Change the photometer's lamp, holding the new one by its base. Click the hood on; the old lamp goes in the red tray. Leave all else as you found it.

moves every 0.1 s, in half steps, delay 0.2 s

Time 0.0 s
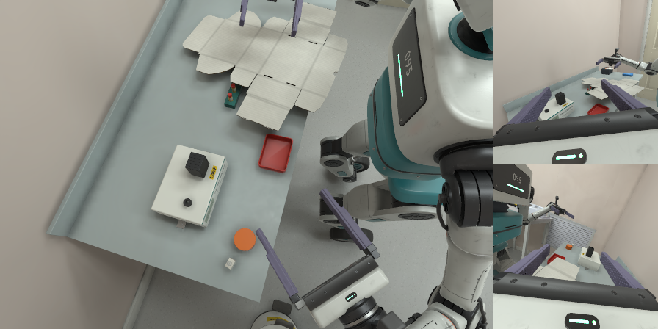C570 R505644392484507402403481514128e585666449 L511631270450507586586499550128e600676224

hold
B498500506
B494500519
B489500537
R501498497 L503500496 B484499552
B481499560
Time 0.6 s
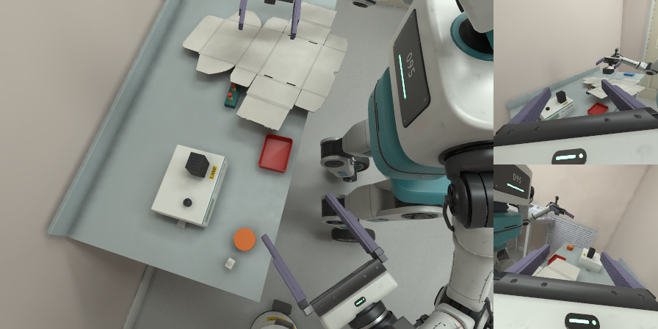C570 R504644388488507401402481511128e583666448 L515631266447507584584498554128e603676224

B481499561
B483499554
B487499541
B493500524
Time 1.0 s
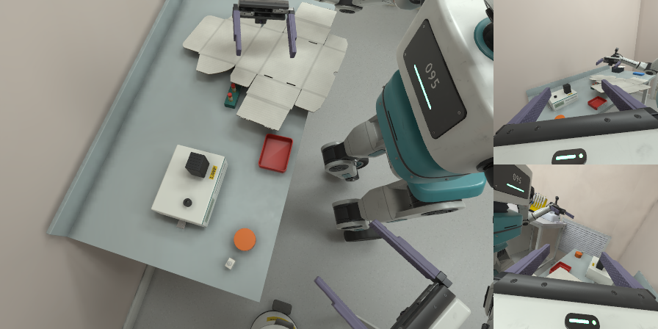C570 R503644369506507400402481493128e570666442 L536631251432507573573499568128e629676225

hold
R498502501 L496500502
hold
R501500502
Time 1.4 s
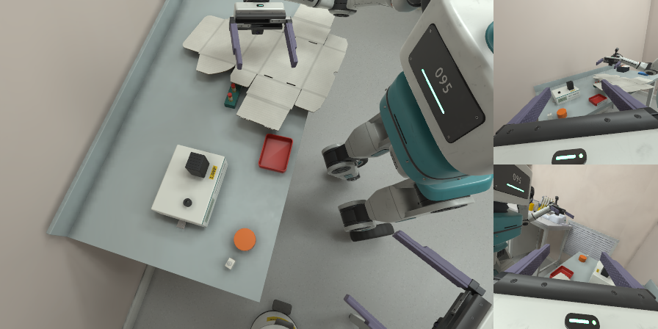C570 R503644362512507401403481487128e565666439 L544631247428507569569498572128e642676227

hold
hold
R489504492504502498497
R476508478507506497489
R456516464514514493500
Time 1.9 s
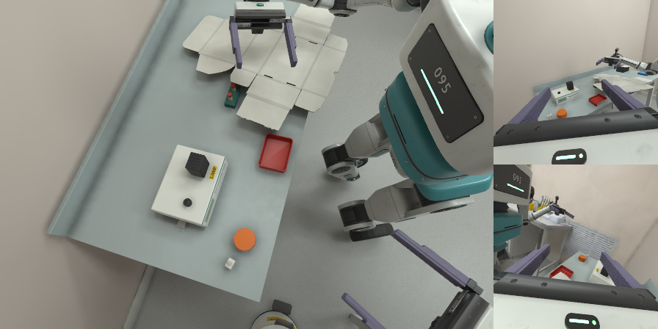C570 R503644363512507401403481487128e565666439 L543631247428507569569499572128e641676227

R440522449520518490480
R430526443524520490500
R426528440524522490488
R426528438524524490500
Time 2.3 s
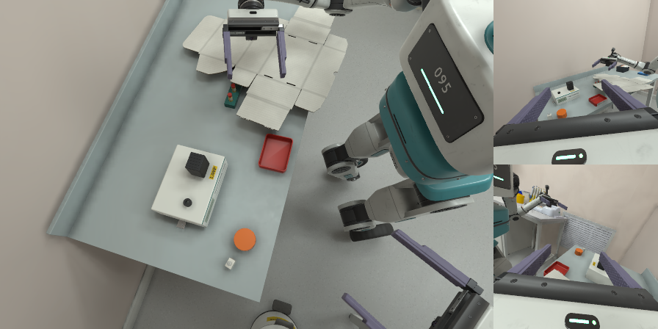C570 R495647355504517402401487494111e560664438 L543631247428507569569499572128e641676227

R426528438523524489492
R425528441525522488500
R425528441526522490491
R426528440526524490500
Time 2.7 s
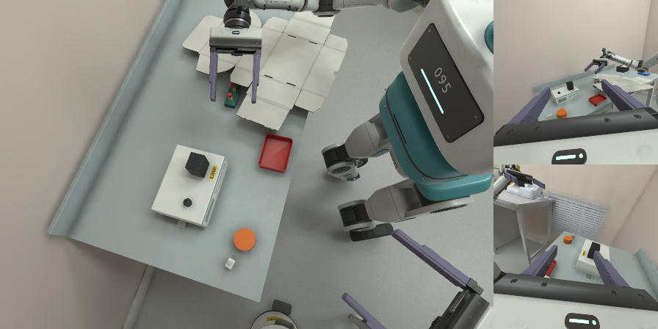C570 R479654342491535407400494508091e548660432 L543631247428507569569499572128e641676227

R429530441524524490497
R439534438519518493500e453488436
R454538438511512495500
R473534449505506497500
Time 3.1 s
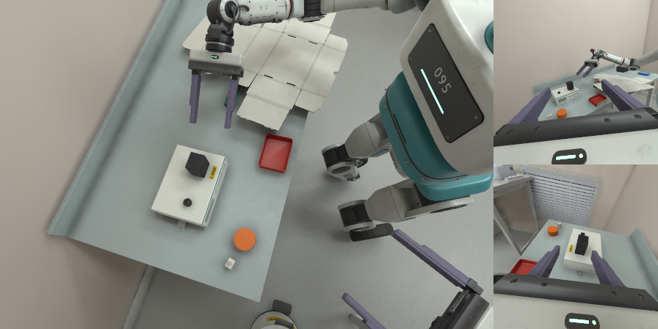C570 R464660329480553417403499523079e535654421 L543631247428507569569499572128e641676227

R486524467
R495512485
hold
hold
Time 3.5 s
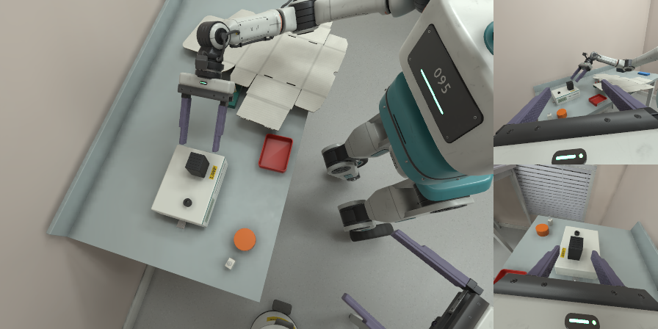C570 R457667318478557421404500527079e530654411 L543631247428507569569499572128e641676227

hold
R497508490500500500496
R495516480500500500490
R491524469
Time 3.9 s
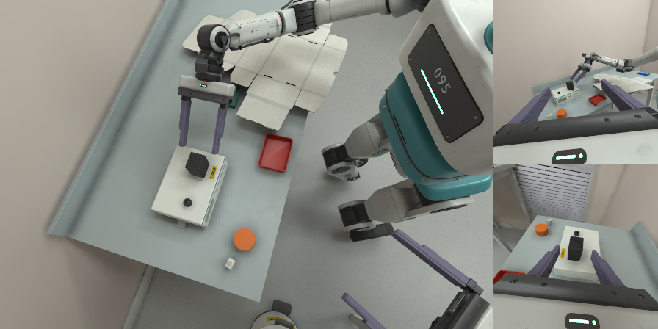C570 R457667317477557421404500528079e530654411 L543631247428507569569499572128e641676227

R489528459500502500483
R487532455
R488532457500502500497
R491524467
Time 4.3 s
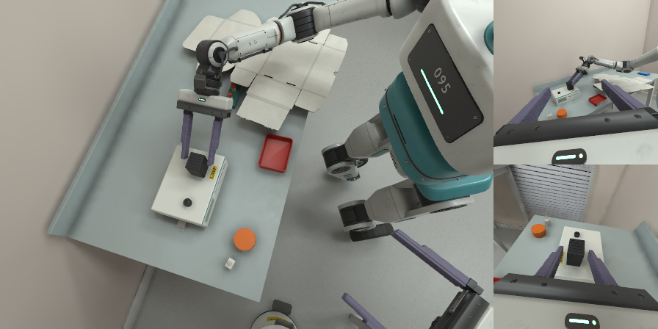C570 R455673310477557421404500528062e529655406 L543631247428507569569499572128e641676227

R493518477
R497510488
hold
R500500500
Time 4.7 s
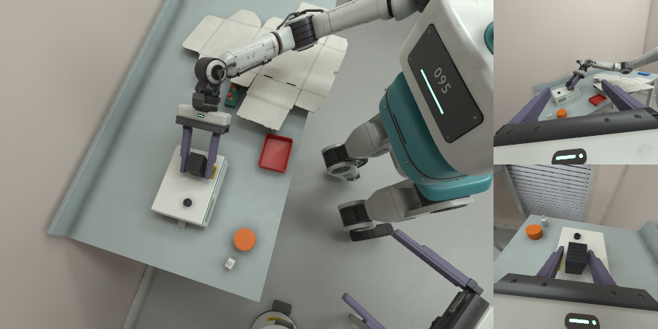C570 R453678303477557422404500529059e528656399 L543631247428507569569499572128e641676227

R500500500500500500460
R500500500500500500460
R500500500500500500460
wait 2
R502500499500500500460
hold
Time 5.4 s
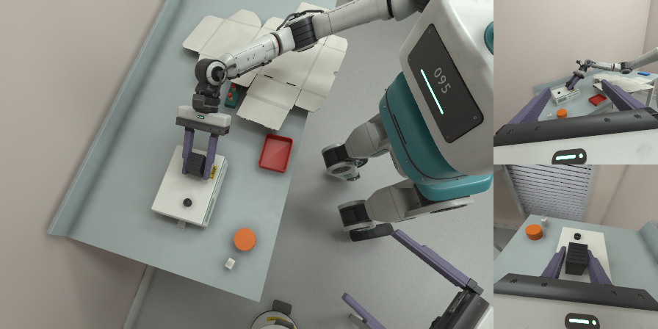C570 R453678303476557422404500529049e528656399 L543631247428507569569499572128e641676227

hold
R502490499 L483504497499498498500
R502478499 L462506496498498496500
R502456499 L432510493497496495500
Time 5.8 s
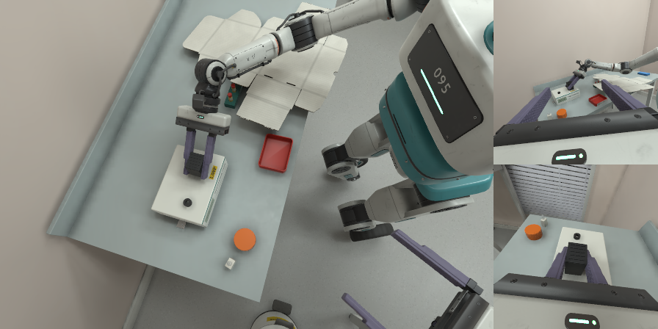C570 R453678303476557422404500529039e528656399 L543631247428507569569498572128e641676227

R501442502 L408516489495492494500
R497430504 L394522487494490492500
R498418510 L390522489494490492500
R494426538500508500500 L388522490494490492500
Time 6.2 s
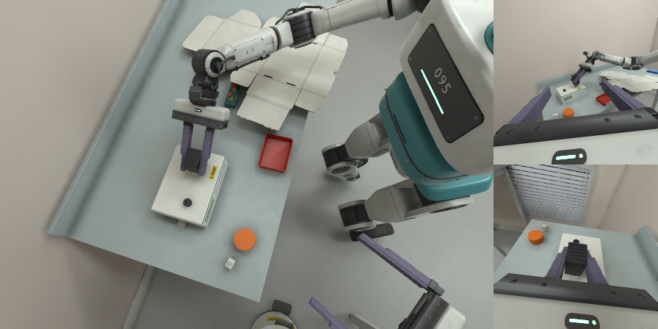C570 R453669303476558422404500529039e526653399 L526634245426512566566497575128e634673219

R488448571502518499500 L387522492493488490500
R486468589499524498500e516500557 L388524499493488490500
R485478594499524498500e523506558 L391524504493488490468e422466476
R486484591502524499500 L393528514492486488500e415478490
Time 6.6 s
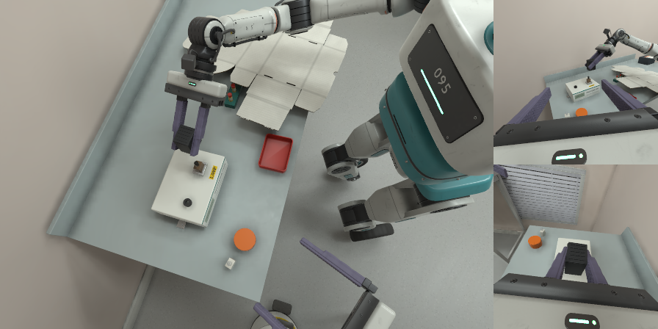C570 R451654314469558425407500538039e525647405 L502639243423521560561496579128e621664207

R486486585502522499500 L397530526492484488460
R489488563502516499500 L405532542491484486460
R492492539502510499500 L415534559490484485460
R497496517 L435536576490484485468
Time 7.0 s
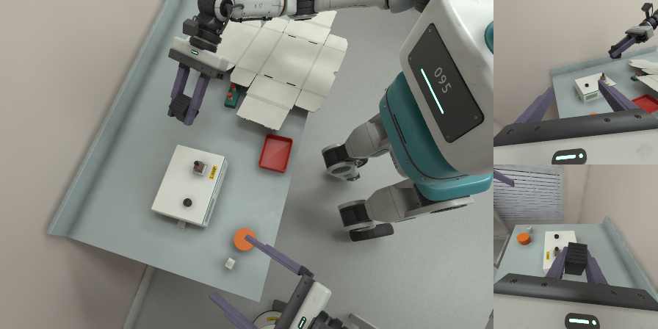C570 R448651331458558431415500552039e529647417 L482644246421530553554496584111e603658204

L455536591490484485500e422518549
R500500500 L476532601491486486500
L493528604492486488500
L506526604492488488500
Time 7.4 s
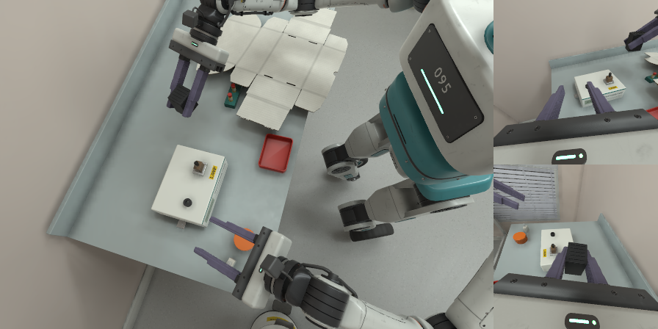C570 R447650336455559433417500556039e530646420 L467653264420544540543496590058e584659211

L513524605492488488500
L518524605493490490500
L518524602493490490500
L504532591496492491500
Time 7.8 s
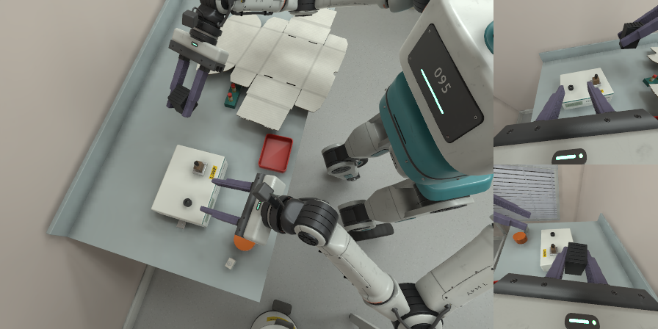C570 R447650336455559433417500556039e530647420 L468659287421553530534498594058e571663225

L486538576497494493500
L474538548
L473526522
L482514504
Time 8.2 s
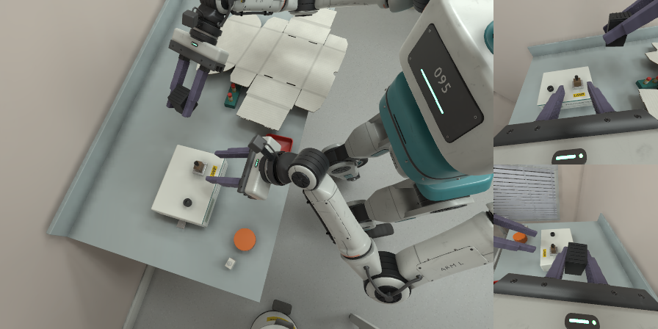C570 R447650336455559433417500556039e530647420 L468665304422558524529500596058e562666240

hold
L500500500
hold
L498500501500500500497
L492506502
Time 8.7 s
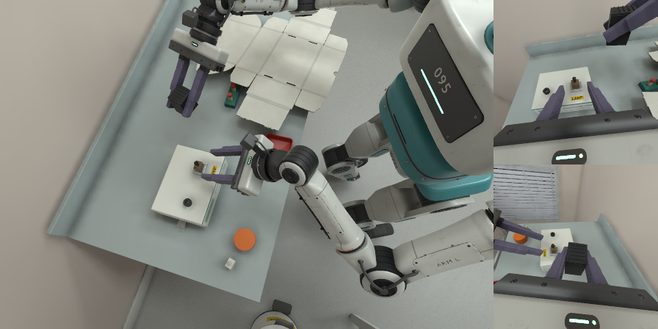C570 R447650336455559433417500556039e530647420 L464669307423559524529500596058e560666243

L484512503
L475518508500500500496
L467524509500500500492
L465526510
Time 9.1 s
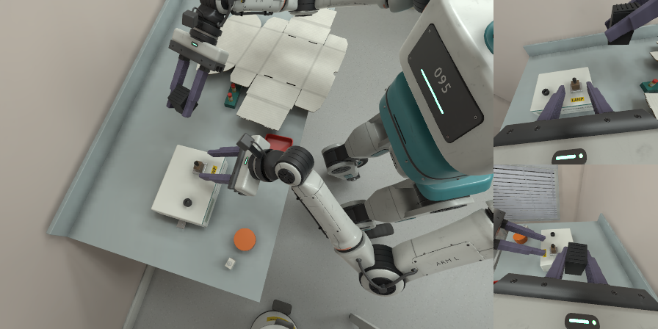C570 R447650336455559433417500556039e530647420 L461671308423559523529500596050e560666244

L467526509500500500497
L472520507
L480514505
L490508503
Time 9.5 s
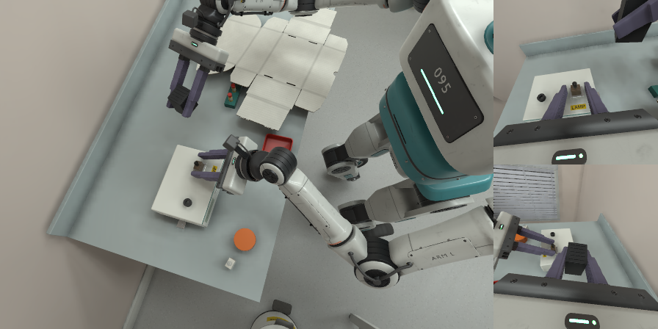C570 R447650336455559433417500556039e530647420 L454676310423559523529500596044e558665247

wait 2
L500500500500500500460
L500500500500500500460
L500500500500500500460
hold
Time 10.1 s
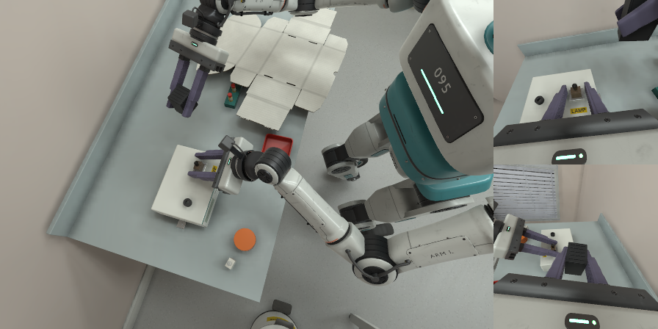C570 R447650336455559433417500556039e530647420 L452678310423559523529500596044e557665249

L500500500500500500477
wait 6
L500488500
L500474500
L503450501
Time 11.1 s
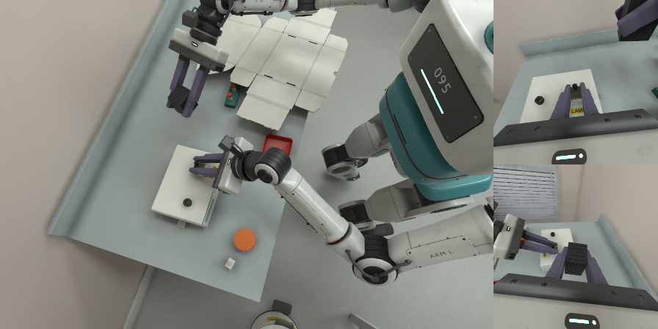C570 R447650336455559433417500556039e530647420 L452678310423559523529500596023e557665249

L508432503502502504500
L527452509501514502500
L543488515500528500500
L553504517500536500500
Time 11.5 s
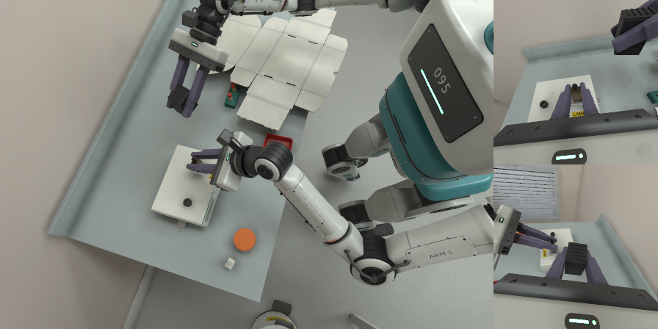C570 R447650336455559433417500556039e530646420 L453669310423559524530500596023e555662249

L556508519500536500500
L559508520499536498500
L561508520499538498500
L561508520500538500500e522504472
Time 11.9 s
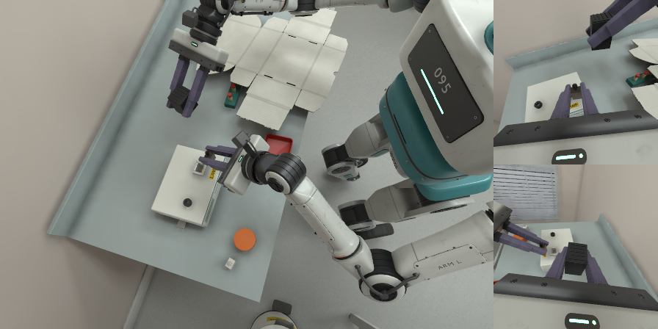C570 R447650336455559433417500556039e530647420 L462667314429558539548500588023e559663240

L561508520500536500500
L561508520500536500500
L562508517499538498500
L562508517499538498500
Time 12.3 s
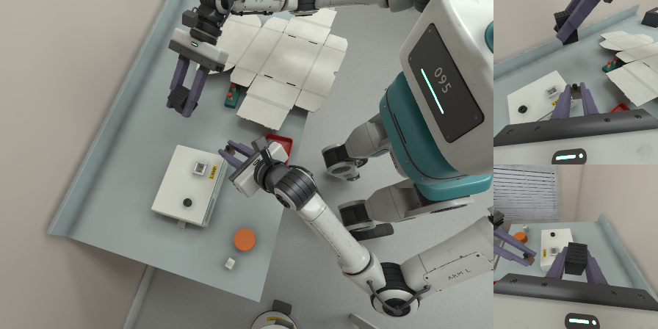C570 R447650336455559433417500556039e530646420 L475669318442558557570500571023e564663234

L560508518500536500500
L561516515502534499500
L561526515502532499500
L562546514500520500500
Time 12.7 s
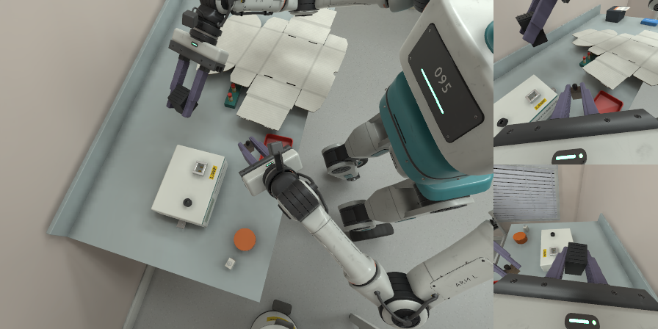C570 R447650336455559433417500556039e530646420 L490671323462559571589501546023e566663229

L561564515
L548556512
L529538506
L512518503499500498500
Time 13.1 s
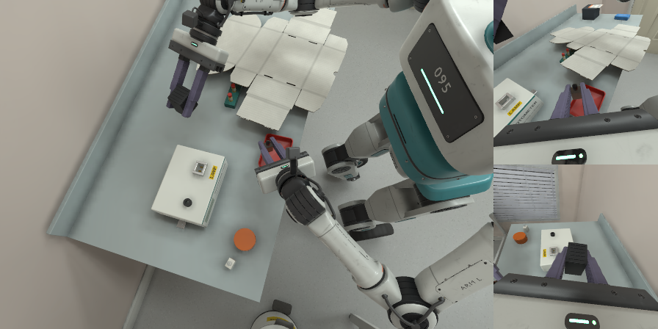C570 R447650336455559433417500556039e530646420 L503680326474559577595500532023e573667227

L503506501
L500500500
hold
L500500500
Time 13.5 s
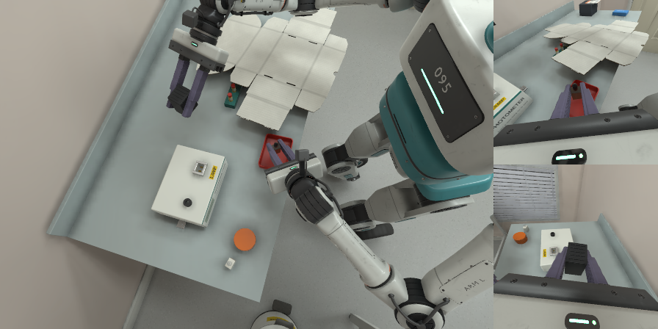C570 R447650336455559433417500556039e530646420 L507685327474559576595500533023e577669226

L500512500
L500524500
L500532500
L500534500
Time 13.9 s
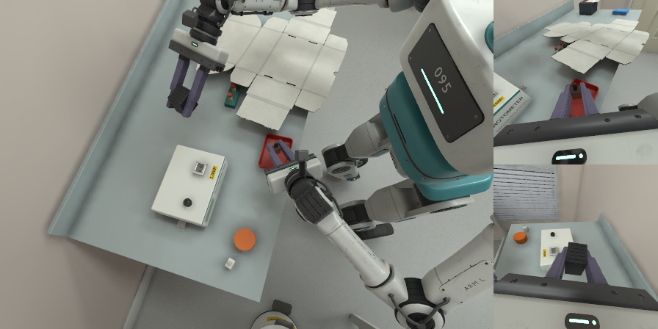C570 R447650336455559433417500556039e530646420 L507687327474559576595500532023e577669226

L500528500
L500518500500500500519
L500508500
hold
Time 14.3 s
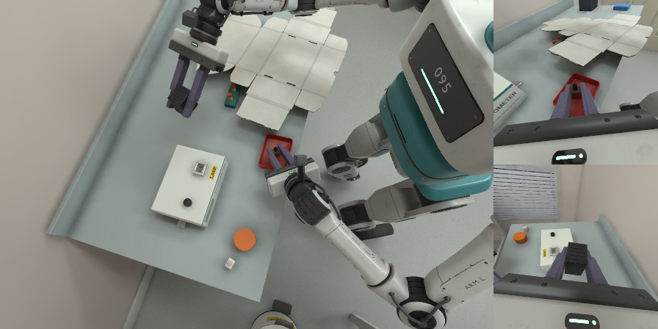C570 R447650336455559433417500556039e530646420 L507694327474559577595500533023e579671227

hold
hold
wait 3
L500486496
L504468489
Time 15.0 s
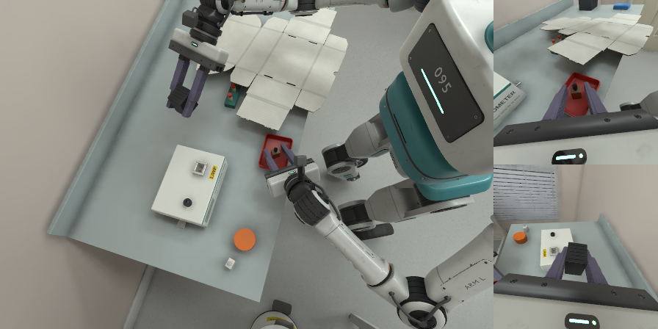C570 R447650336455559433417500556039e530646420 L507694327474559577595500532042e580672227

L506446481
L506432471
L499430452500498500500e499474470
L491440431500494500500e509474464
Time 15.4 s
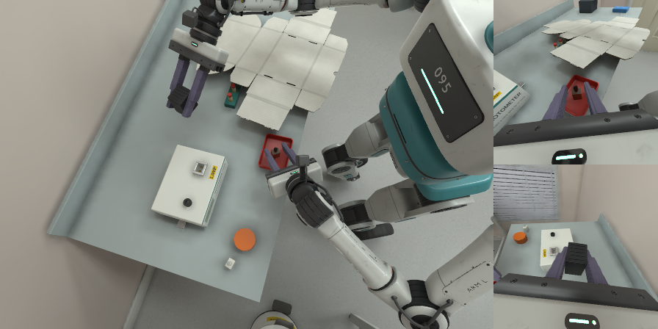C570 R447650336455559433417500556039e530646420 L508688325474559576595500533042e579669225

L483454415500490500500
L478466404500488500503
L473482400500480500500
L472494396500470500500
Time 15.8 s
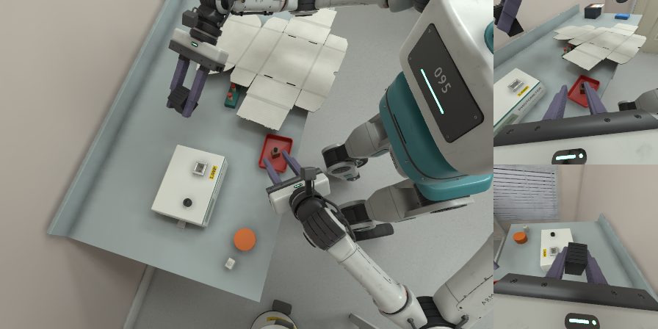C570 R447650336455559433417500556039e530647420 L506674311470559575593500537042e581663217

L473500393500466500500
L472502391500466500500
L470504392500466500500
L470506392500466500503
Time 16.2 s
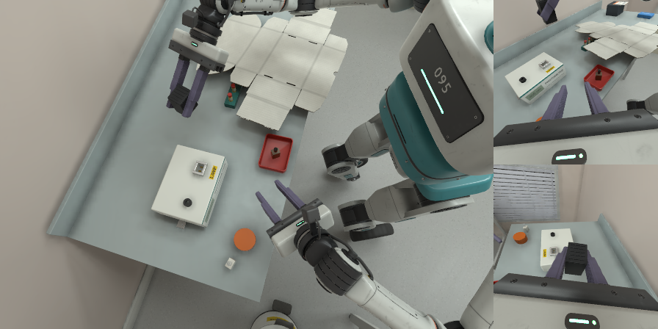C570 R447650336455559433417500556039e530647420 L501672288456559568584500555045e592658207

L472506391500468500500
L474504391500468500500
L474504392500466500500
L473512400500466500500
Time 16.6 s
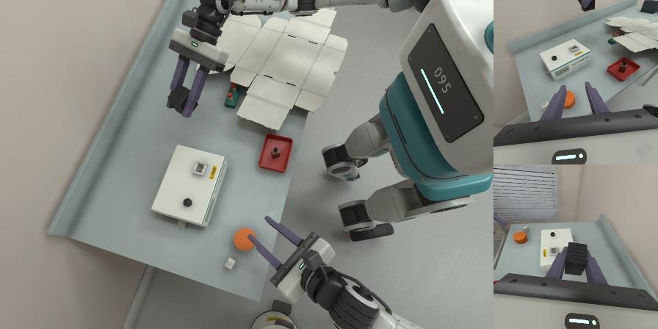C570 R447650336455559433417500556039e530647420 L495673264441559555568500574048e603652201

L470536428500476500500
L466558463498486501503
L473556491
L484538503
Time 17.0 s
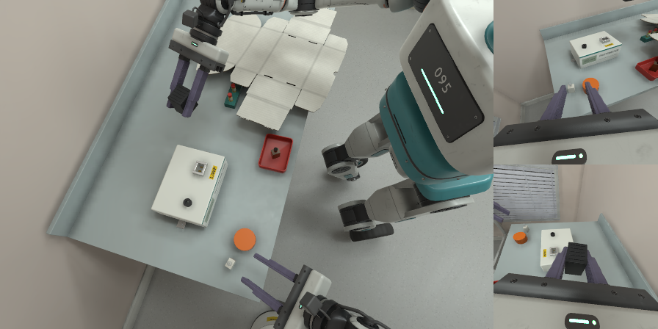C570 R447650336455559433417500556039e530646420 L490675244430559541551500586048e609649198

L494520505500498500500
hold
hold
L500500500
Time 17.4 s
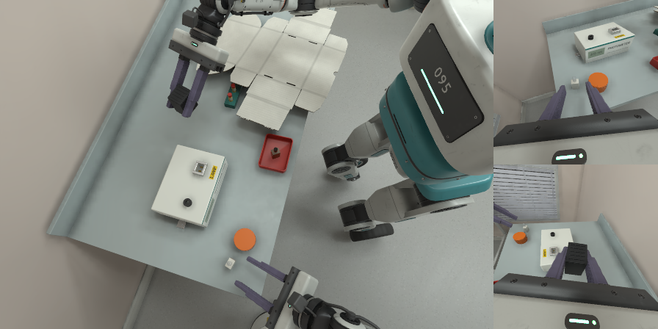C570 R447650336455559433417500556039e530646420 L485686242428559538547500588051e606654201

hold
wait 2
L491506504500502500496
L481514507500504500490
L470522512500506500500
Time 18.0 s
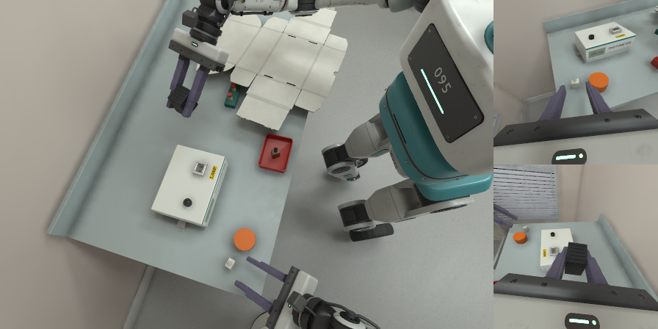C570 R447650336455559433417500556039e530646420 L485686242428559538547500588051e606654201

L465526515500506500500
L465528519
L468526518
L474522515
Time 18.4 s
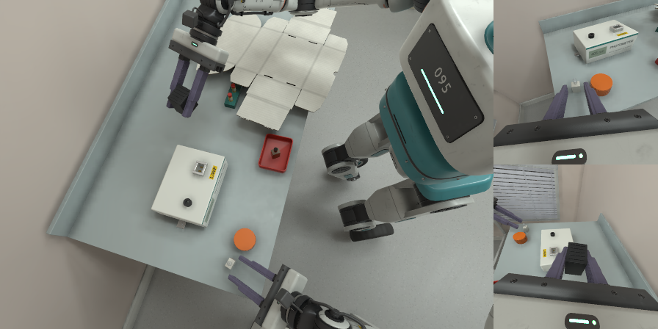C570 R447650336455559433417500556039e530646420 L479690245430559541550500586041e600658205

L481516511
L490508507
L496502502
hold
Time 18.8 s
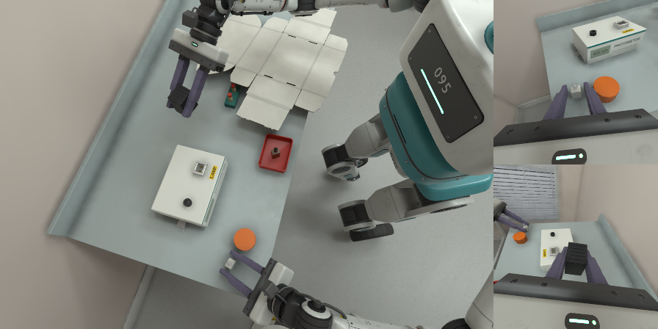C570 R447650336455559433417500556039e530646420 L473695248430559541551500586041e594662209

hold
L500500500500500500460
hold
hold
hold
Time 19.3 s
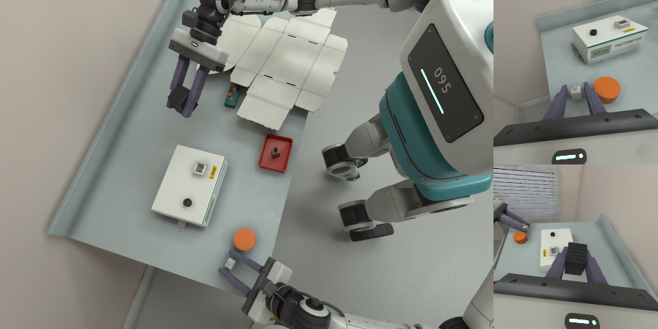C570 R447650336455559433417500556039e530646420 L473695248430559541550500586041e594662209

hold
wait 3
L500482500
L500462500
L496438511
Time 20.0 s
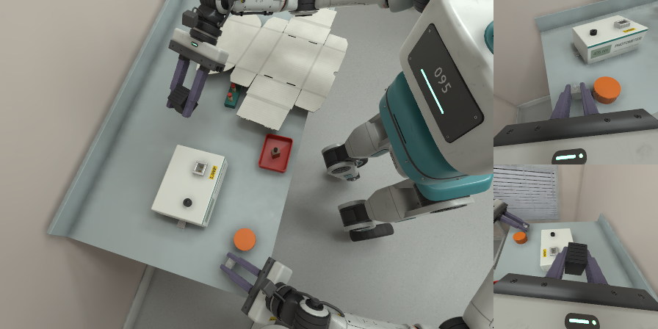C570 R447650336455559433417500556039e530646420 L473695248430559541550500586023e594662209

L493422526
L486418545
L480422565500498500500
L475436581500494500500
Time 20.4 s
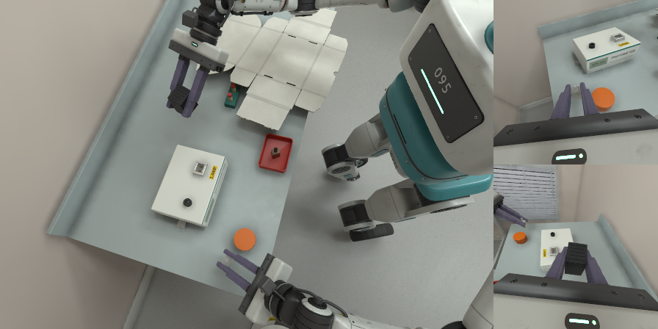C570 R447650336455559433417500556039e530646420 L472683251430559541550500586023e591659208

L470452590500492500500
L468470598501488502500e433516559
L467484601501486502500e434520570
L467490601501486502500e436514575
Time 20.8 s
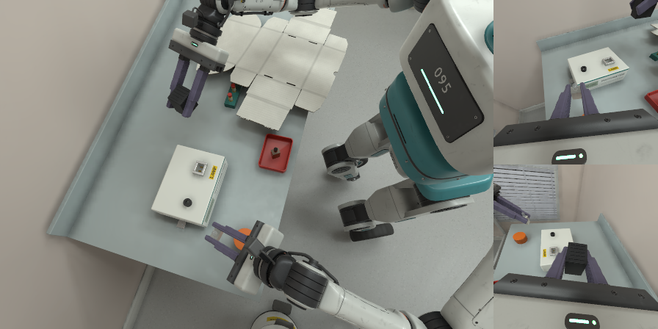C570 R447650336455559433417500556039e530646420 L466669267429559538547500588023e578657214

L467490601500488500500e438506579
L468488600500488500500
L470490599500486500500
L472500589501488502500
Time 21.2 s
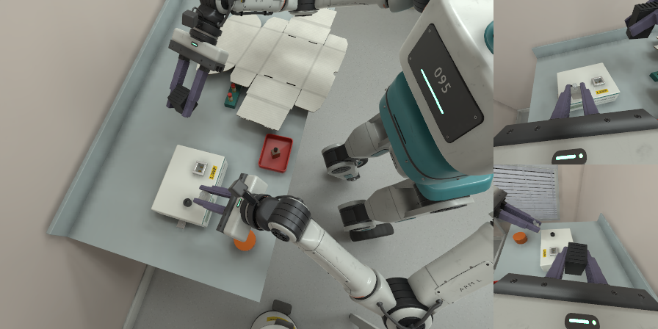C570 R447650336455559433417500556039e530646420 L459666289425559531538500592023e564660230

L477512571501490502500
L486526540
L497532512
L502524499
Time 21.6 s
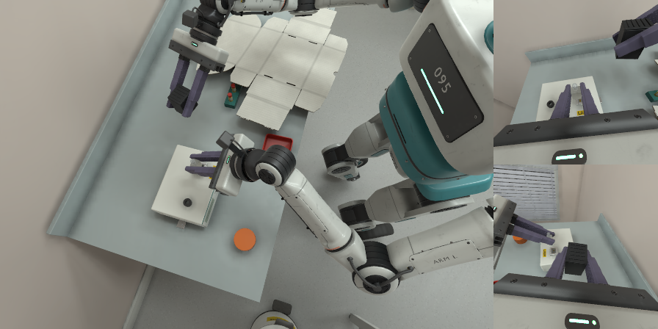C570 R447650336455559433417500556039e530646420 L452666308423559524529500596023e554660246

hold
hold
hold
L500512500499500498500
